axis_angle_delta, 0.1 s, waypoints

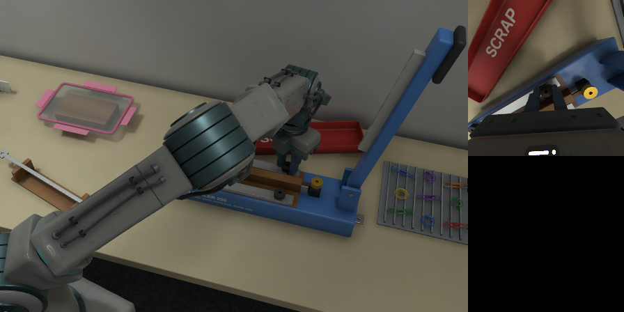R 587 -246 83, 0 -1 -100, -27 -96 1, 24. Base. Camera -138 -466 951, 60 29 -75, 45 -89 2

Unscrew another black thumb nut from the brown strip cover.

position: 0.0 0.0 -0.1; rotation: -0.21 0.32 -0.93 0.8; gripper: 3.4
base: 0.0 0.0 0.0
